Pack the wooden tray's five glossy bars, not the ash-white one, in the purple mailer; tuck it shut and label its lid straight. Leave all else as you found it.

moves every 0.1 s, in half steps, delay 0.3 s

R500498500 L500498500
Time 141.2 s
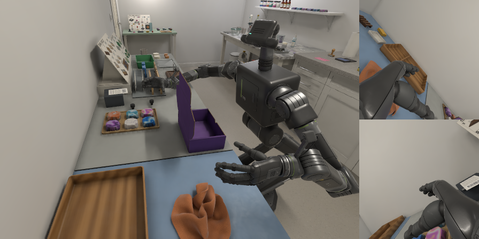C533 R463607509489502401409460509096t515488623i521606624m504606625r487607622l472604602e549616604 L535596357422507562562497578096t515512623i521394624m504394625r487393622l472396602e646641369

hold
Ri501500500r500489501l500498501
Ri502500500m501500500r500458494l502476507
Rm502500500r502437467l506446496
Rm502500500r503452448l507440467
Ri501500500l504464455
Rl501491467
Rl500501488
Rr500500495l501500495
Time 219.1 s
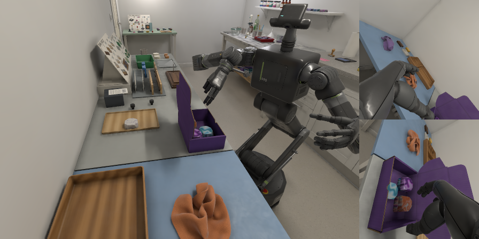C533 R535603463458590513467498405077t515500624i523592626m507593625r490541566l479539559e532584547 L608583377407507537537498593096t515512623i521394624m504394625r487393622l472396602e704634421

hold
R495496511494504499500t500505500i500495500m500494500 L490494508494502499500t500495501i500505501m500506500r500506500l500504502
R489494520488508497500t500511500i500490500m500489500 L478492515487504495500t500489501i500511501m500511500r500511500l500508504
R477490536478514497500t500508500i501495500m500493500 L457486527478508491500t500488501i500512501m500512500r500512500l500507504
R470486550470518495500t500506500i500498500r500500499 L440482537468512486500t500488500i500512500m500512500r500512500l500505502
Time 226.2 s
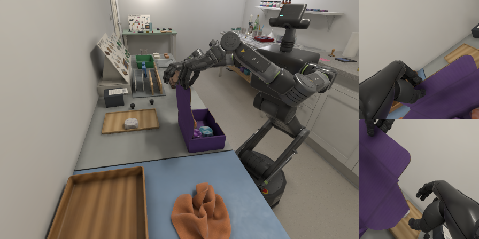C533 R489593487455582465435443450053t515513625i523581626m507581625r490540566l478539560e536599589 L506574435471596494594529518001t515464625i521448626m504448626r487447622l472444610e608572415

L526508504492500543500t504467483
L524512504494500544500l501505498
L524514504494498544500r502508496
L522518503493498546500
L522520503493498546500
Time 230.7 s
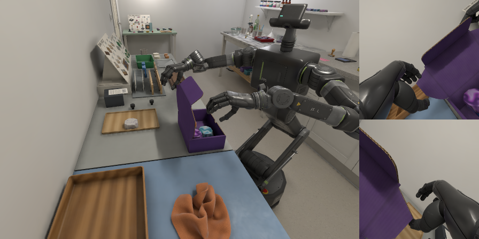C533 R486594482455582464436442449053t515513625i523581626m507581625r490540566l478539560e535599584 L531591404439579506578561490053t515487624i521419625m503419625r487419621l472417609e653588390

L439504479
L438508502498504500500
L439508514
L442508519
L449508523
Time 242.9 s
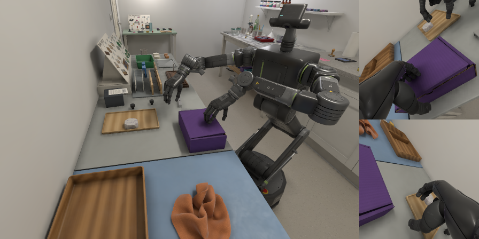C533 R487613482478596482435472430055t515512624i524583626m507582625r490540566l478539560e534596583 L543622447499600500598501519070t515496624i521411626m504411625r487411622l473409609e628579400

R447480559477526525500 L503470497
R439488568482524524500 L501454488500504502500m500499500
R431500576487520522500 L498452473500510508500m500497500
R422506584489516520500e521508542 L496458446502520517500
R420506588491514519500e519504540 L496468421503528523500
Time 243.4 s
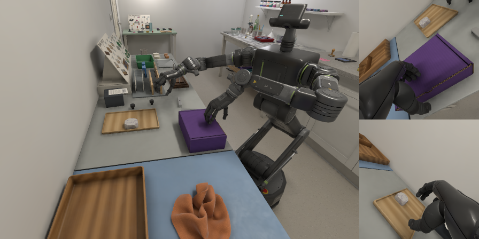C533 R473607495452583471431444455055t515512624i524583626m507582625r490540566l478539560e539601595 L543619447503600501598497519068t515496624i521412625m504414625r487411622l473409609e627575400

R419506590491514519500e517508531 L496474403503532530500
R420508588491514519500e516516520 L495476398505534532500
R419510590493516519500 L493476398505536532500
R419510592493516519500 L492476395503536531500
R422508586492514517500 L493478398503534531500
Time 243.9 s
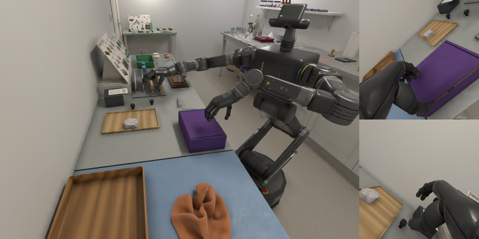C533 R451609519434570471436429471055t515512624i524583626m507582625r490540566l478539560e543604603 L541610428484599504599516496069t515496624i521411625m504411625r487411622l473409609e644579392

R430506578492512517500 L494480402503532531500
R449504558495510513500 L496484421502528525500
R471504534498506508500 L496488446500520518500
R488498516499504504500 L498492475
L502496492499504504500
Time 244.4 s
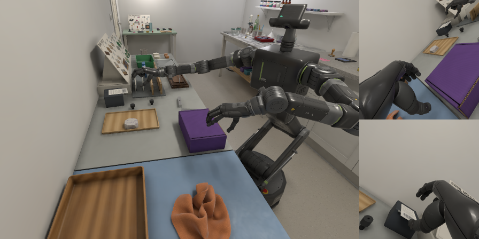C533 R433610538423559475444419481055t515512624i524583626m507582625r490540566l478539560e545611602 L538605406464592514588539472069t515496624i521411625m504411625r487411622l473409609e652587390

R502496500
hold
hold
hold
hold
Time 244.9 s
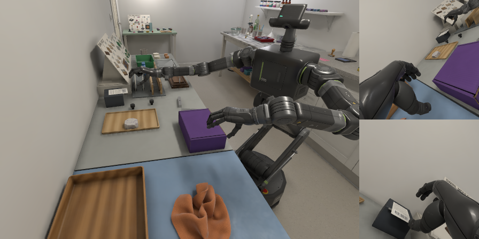C533 R430611541422557477445418483055t515512624i524583626m507582625r490540566l478539560e545612600 L538604401459590517583544466069t515496624i521411625m504411625r487411622l473409609e652589391

L501498502
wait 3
R499508498500502498500t500506500i500495500m500494500 L502498500
R493522496t500511500i500489500m500489500
R487540493501504496500t500512500i500488500m500488500
R483550494501506494500t500502500i500499500m500499500
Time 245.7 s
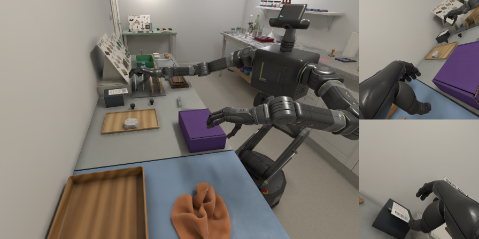C533 R430611541422557477445418483055t515512624i524582626m507582625r490540566l478539560e545612600 L538604401459590517583544466069t515496624i521411625m504411625r487411622l473409609e651589391

R479548493501506494500t501508499i500496499m500496499r500500498l501500498
R477540493501506496500t500503500i500496500m500497500r500500499l501500500
R476526490t500501500i500498500m500499500r500500501
R476512490t500506499i500496499m500496499r499500500l500500499
R475502492500500500500t500501500i500499500m500499500r500500501l499500500 L502498500
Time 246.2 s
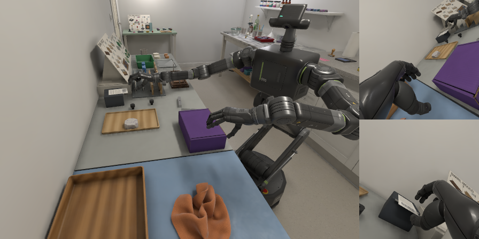C533 R425622539423561480441421485031t515525624i524571625m507570625r490540565l479539559e544617591 L538604401459590517583544466069t515496624i521411625m504411625r487411622l473409609e651589391

R477498493t500505499i500497499m500497499r500500499l500500499
R481496493t500498501i500500501m500501501r500500501l500500501
R487496495
hold
Rt500499500
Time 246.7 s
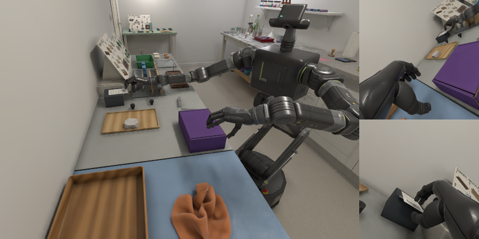C533 R419625537423561481440421485023t515529624i524567625m507567625r490540566l479539559e541616582 L537604401459590516583544466069t515496624i521411625m504411625r487411622l473409609e651589391

hold
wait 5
R501496502t500506500i500493500m500494500
hold
Rt500505500i500493500m500494500
Rt500505500i500493500m500494500
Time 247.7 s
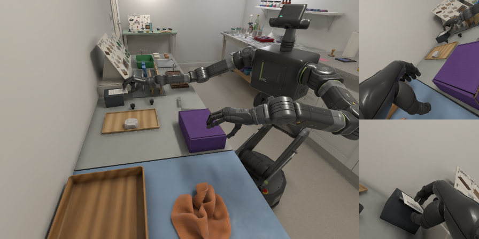C533 R417625537423561481440421485020t515529625i524564626m507565626r490540567l478539560e540615581 L538604401459590517583544466069t515496624i521411625m504411625r487411622l473409609e651589391

Rt500505500i500493500m500494500
Rt500505500i500492499m500494499
Rt500505500i500494499m500494499
Rt500505500i500497500m500494500
Rt500507499
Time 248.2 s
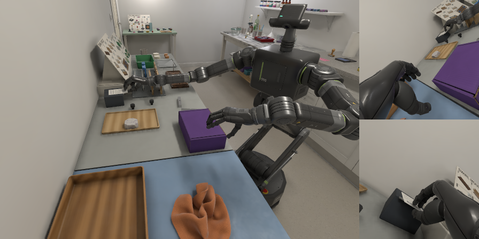C533 R417625537423561481440421485004t515536625i524554626m507556626r490540567l478539560e540615581 L537604401459590517583544466069t515496624i521411625m504411625r487411622l473409609e651589391

Rt500507498i498496498m499499499r500500499
Rt501513495i498493497m499496497r500500497l501500498
Rt502519492i497491496m499493495
R502498500i497490496r500500497l501500497
R504498501m499492496r500500497
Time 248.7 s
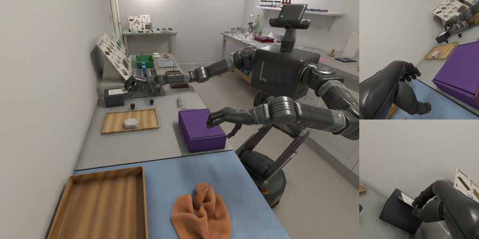C533 R417625537423561481440421485000t515537625i524552626m506553625r490540565l479539559e540615581 L538604401459590517583544466069t515496624i521411625m504411625r487411622l473409609e651589391

R508494502t502515494r500500497l501500497
R512490503r500500497
R519484507r500500497l500500498e501486531
R527476508r500501497l500500498e505484540
R530470511
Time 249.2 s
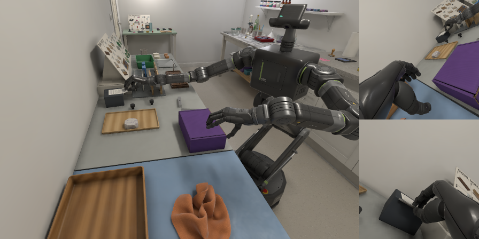C533 R417624537423561481441421485000t515540624i523552626m506553625r490540561l479539555e540615582 L537605401459590517583544466069t515496624i521411625m504411625r487411622l473409609e651589391

R529470507i498490496m500493496r500501498l500501498
R529460507
R529444509
R537430507t501513495r500501499l500501499
R549424503498500501500
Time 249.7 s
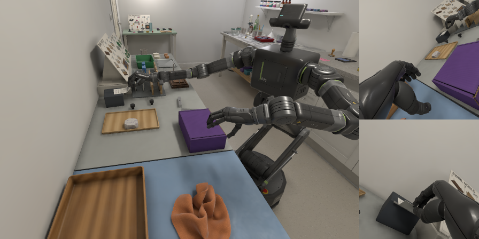C533 R424617539423561481440421485000t515541623i523551626m506552624r490541557l479540552e542612593 L538604401459590517583544466069t515496624i521411625m504411625r487411622l473409609e651589391

R568436498497500505500
R587458490495502511500i498492496r499501499
R604480486494502515500e537518550
R613490482494502515500
R615494482494504517500
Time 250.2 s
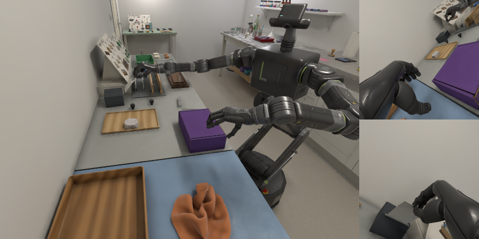C533 R440602539420557481444418488000t515540624i523551625m506552624r490542556l478541551e546607605 L538604401459590517583544466069t515496624i521411625m504411625r487411622l473409609e651589391

R616494480494504517500
R616496480492504517500
R615494482494502517500e530516521
R612496477494502515500e526520512
R609496473494502515500e519528498
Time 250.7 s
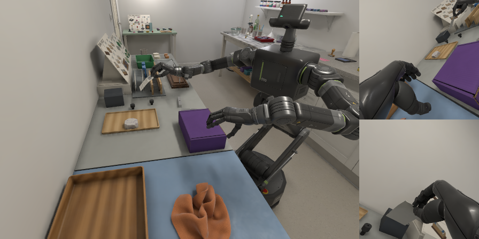C533 R465600535413546480455411493000t515541624i523551625m506552624r490542556l478541551e556612615 L538604401459590517583544466069t515496624i521411625m504411625r487411622l473409609e651589391

R598498458495502513500e510548474
R583498437496502509500e498562446
R567498417e489572417
R558498405e485570398
R555500398e486566388
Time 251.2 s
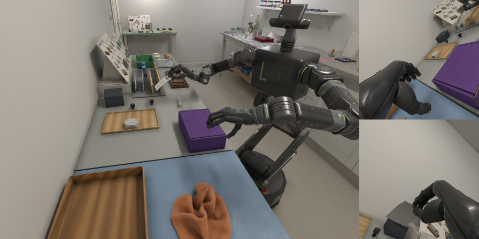C533 R490600526409535480465406498000t515541624i523551625m506552624r490542556l478541551e559621613 L538604401459590517583544466069t515496624i521411625m504411625r487411622l473409609e651589391

R553500399e490554385
R555500400e497546384
R555500398e502538381
R553500399e507530383
R553500399e511522385
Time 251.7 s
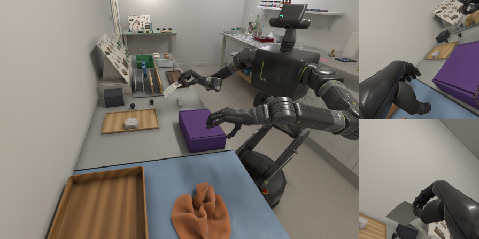C533 R504600501408534480465406498000t515541624i523551625m506552624r490542556l478541551e557636585 L538604401459590517583544466069t515496624i521411625m504411625r487411622l473409609e651589391

R553500399e514514388
R553500399t500513495i498492497r500501500l500501500e520508392
R552500401e523502394
R553500399e527498395
R552502403e530492400
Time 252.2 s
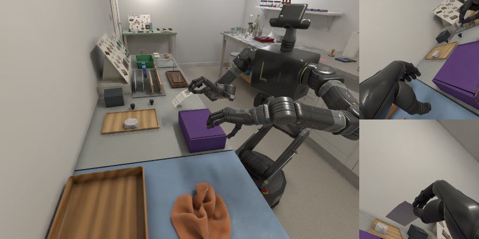C533 R517601476408534480465406498000t515541623i523551625m506552624r490543556l478542551e560641557 L538605401459590517583544466069t515496624i521411625m504411625r487411622l473409609e651589391

R549500405e532488407
R541498421e522480425
R532498444e505474446
R517498471e493476470
R507500489e493488486
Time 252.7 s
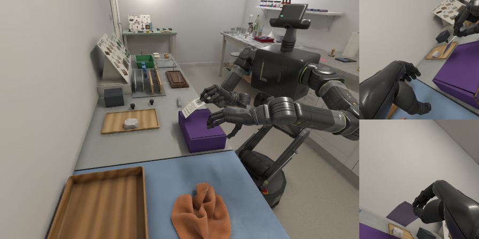C533 R530601450408534480465406498000t515540623i523551625m506551624r490543556l478542551e567639533 L538604401459590517583544466069t515496624i521411625m504411625r487411622l473409609e651589391

hold
hold
hold
hold
hold
